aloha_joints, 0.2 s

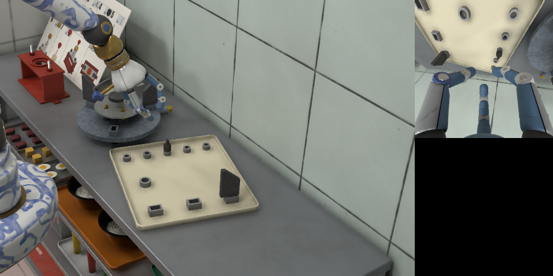R joints -63 26 -61 121 -3 27 -32, 515 -11 163, 36 -35 -86, 72 69 2, 35, tips 0 -26 146, 22 13 146, -22 13 147. Torso joints 527. Base. Camera -466 -1195 1040, 60 60 -53, 72 -69 4
[-1.106, 0.448, -1.066, 2.107, -0.053, 0.474, -0.565, 0.25, 0.000, -0.026, 0.146, 0.022, 0.013, 0.146, -0.022, 0.013, 0.147, 0.527, 0.000, 0.000, 0.000]

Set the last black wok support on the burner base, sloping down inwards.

[-0.877, 0.363, -0.981, 2.202, -0.109, 0.287, -0.771, 0.24, 0.000, -0.025, 0.146, 0.022, 0.013, 0.146, -0.021, 0.013, 0.146, 0.527, 0.000, 0.000, 0.000]
